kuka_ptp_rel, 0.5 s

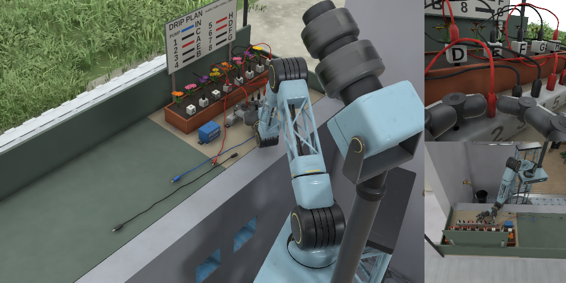R joints 53 54 -1 109 -5 -68 92, 603 -699 974, 66 -75 -7, -75 -66 0, 10, tips 0 -22 158, 30 96 176, 0 11 162, -30 95 176. Torso joints 516. Camera -88 957 2276, 36 -67 -65, -88 -47 0

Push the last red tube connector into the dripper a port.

PTP_REL {A1 0.31, A2 -6.10, A3 0.20, A4 7.91, A5 0.16, A6 1.42, A7 0.34}
GRIP(27.5)
SET_thumb({thumb_x 0.0, thumb_y -5.2, thumb_z 0.7})
SET_index({index_x 0.0, index_y 22.3, index_z -13.6})
SET_middle({middle_x 0.0, middle_y 12.4, middle_z -0.9})
SET_ring({ring_x 0.0, ring_y 23.7, ring_z -14.0})
